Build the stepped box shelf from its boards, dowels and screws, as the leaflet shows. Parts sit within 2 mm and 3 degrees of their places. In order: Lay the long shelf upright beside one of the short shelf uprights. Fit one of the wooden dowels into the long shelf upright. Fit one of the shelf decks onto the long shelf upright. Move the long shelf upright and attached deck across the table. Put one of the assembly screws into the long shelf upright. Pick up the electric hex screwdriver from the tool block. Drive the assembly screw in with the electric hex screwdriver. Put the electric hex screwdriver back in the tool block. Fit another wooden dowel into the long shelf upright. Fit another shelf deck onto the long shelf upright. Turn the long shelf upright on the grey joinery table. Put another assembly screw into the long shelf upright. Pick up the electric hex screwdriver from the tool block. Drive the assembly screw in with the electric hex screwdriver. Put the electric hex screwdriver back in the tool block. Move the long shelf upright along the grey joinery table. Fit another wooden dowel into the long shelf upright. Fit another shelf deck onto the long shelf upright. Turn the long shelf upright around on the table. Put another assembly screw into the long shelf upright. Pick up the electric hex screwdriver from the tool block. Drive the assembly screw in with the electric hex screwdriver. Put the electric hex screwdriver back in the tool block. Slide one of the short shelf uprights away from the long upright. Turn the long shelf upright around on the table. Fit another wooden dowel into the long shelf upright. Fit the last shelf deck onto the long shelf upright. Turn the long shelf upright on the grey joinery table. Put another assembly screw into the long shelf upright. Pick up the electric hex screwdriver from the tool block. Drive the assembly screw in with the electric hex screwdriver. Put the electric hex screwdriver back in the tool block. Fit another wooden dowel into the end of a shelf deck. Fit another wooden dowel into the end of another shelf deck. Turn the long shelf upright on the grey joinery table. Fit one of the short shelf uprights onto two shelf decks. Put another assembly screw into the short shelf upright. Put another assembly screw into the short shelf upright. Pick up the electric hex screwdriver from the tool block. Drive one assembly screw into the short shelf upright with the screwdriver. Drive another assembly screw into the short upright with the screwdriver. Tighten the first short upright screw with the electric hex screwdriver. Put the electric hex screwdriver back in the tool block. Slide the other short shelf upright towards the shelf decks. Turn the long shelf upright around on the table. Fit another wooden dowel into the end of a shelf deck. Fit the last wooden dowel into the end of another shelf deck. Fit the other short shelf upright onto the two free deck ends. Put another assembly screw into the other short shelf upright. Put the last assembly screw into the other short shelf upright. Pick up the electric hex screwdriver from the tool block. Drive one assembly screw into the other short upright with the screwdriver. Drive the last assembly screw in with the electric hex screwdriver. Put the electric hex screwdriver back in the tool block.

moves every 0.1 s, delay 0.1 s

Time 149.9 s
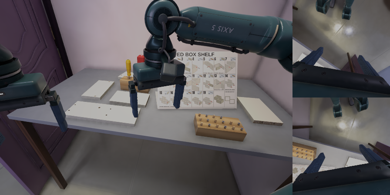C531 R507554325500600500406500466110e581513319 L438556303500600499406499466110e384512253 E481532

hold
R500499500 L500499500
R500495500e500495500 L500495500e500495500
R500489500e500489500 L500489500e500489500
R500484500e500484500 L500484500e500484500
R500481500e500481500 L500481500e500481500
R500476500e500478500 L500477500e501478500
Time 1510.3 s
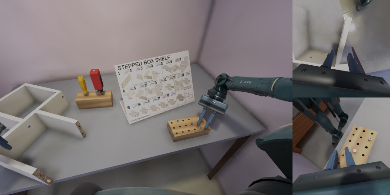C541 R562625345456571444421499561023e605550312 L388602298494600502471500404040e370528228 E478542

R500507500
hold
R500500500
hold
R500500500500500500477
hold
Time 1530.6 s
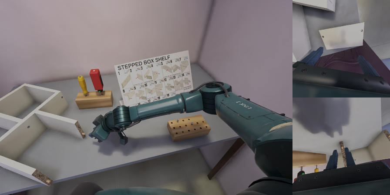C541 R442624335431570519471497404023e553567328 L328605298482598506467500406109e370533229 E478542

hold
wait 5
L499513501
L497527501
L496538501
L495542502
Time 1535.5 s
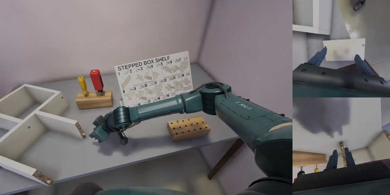C541 R442625335431570519471497404023e553568328 L341611288522597507467514407083e369538223 E478542

L530510494501480471465
L528506494499480472500
L526504493498479473500
L523502492497479473500
L520501491496479473500
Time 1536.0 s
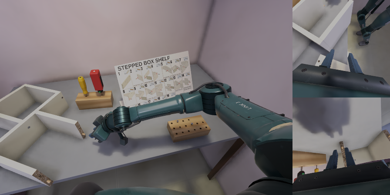C541 R442625335431570518471497404023e553568328 L357615284562575524515519403044e369546220 E478542

L517500490495479473500
L515498490494479473500
L511497490493478474500
L508497489493478474500
L505498488493479474500
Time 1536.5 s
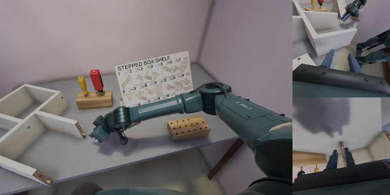C541 R442625335431570518471497404023e553568328 L365614279577543547556491418044e370551211 E478542

L502498488493479474500
L499497487492479474500
L496497486492478474500
L493498485492478475500
L491499484493478475500
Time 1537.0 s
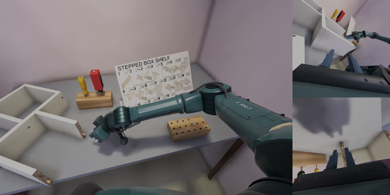C541 R442625335431570518471497404023e553568328 L365613272566516573569449449044e371552201 E478542

L488500483493478474500
L485501482493478474500
L482501480494478475500
L480500479495478475500
L478500477496478475500
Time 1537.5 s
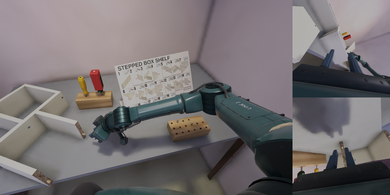C541 R442625335431570518471497404023e553568328 L357613262534501594550415483044e372549192 E478542

L475501476497477475500
L473501476498477475500
L472500476499477476500
L476500480500481480500
L482500485500486486500
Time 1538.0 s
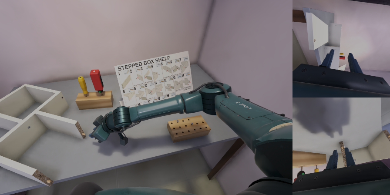C541 R442625335431570518471497404023e553568328 L343613249492499600509400500044e374545186 E478542

L490500492500492493500
hold
hold
hold
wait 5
L499514505
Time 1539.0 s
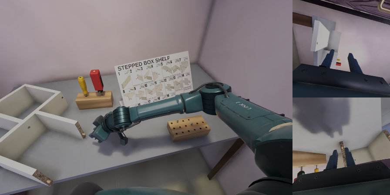C541 R442625335431570519471497404023e553568328 L339613246482500598500400500044e374543185 E478542

L499530510500501499500
L498543514
L498549516
L498546519
L497537521
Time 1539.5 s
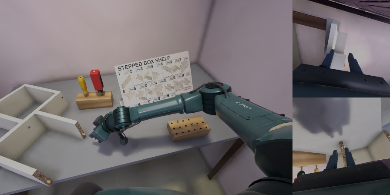C541 R442625335431570519471497404023e553568328 L339633253484500599499400500044e374560193 E478542

L496523524
L496510526
L495503525
L496501523
L497500520
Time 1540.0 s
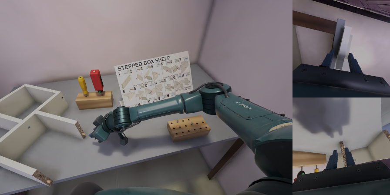C541 R442625335431570519471497404023e553568328 L337641264484500599500400500044e378574202 E478542

L497500515
L498500508
hold
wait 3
L500500500500500500460
L500500500500500500460
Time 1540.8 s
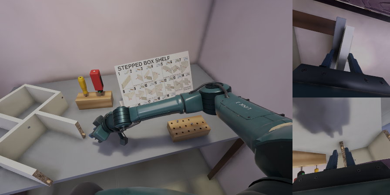C541 R442625335431570518471497404023e553568328 L335641271484500599500400500044e378575205 E478542

L500500500500500500460
L500500500500500500466
hold
hold
hold
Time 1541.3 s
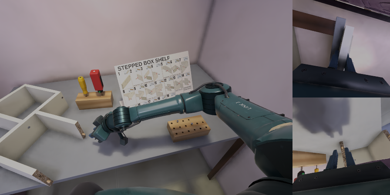C541 R441625335431570519471497404023e553568328 L335641271484500599500400500018e378575205 E478542

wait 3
L497490500e494489499
L493479500
L487466501501500500500
L487461501
L486462501
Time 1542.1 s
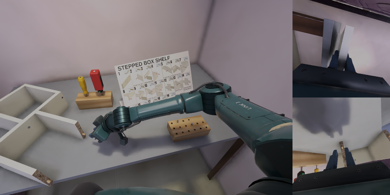C541 R442625335431570518471497404023e553568328 L332631271483502599499400502018e375567203 E478542

L489469500
L494482500
L498493500
hold
hold
R502483498498502504527 L508486502504500499500
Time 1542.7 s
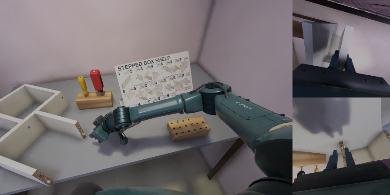C541 R442625335431570518471497404023e553568328 L328621271484501599499400501018e373557198 E478542

R505465496496503508500 L517472504506501499500
R508450496494504512500 L525458506508501499500
R509442496493505514500 L532453508509502498500
R510437497492505514500 L536452511511502497500
R510437498492505514500 L538453513512502497500
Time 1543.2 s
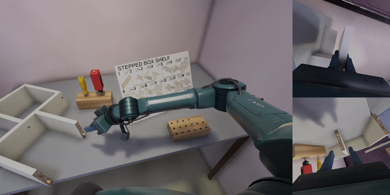C541 R445606334422560518467484407050e563565328 L338606274484493598496400492018e373546190 E478542

R510437498493505515500 L540456514512502497500
R511437498493505515500 L541458515511502497500
R511437497492505515500 L543461517511502498500
R511437496492505515500 L544462518511502498500
R511437494492505515500 L545465519511502497500
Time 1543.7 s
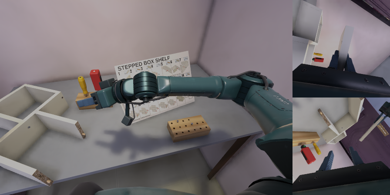C541 R450574333411542518465464414050e575559327 L357585281485476596491404475018e374538184 E478542

R511437491493506516500 L546467520512502497500
R510438488493506516500 L547469522512502497500
R509442486493505515500 L547470523511501497500
R507452487494504512500e495495503 L547472523511501498500
R505465489495503509500 L547474523511502498500e494524532
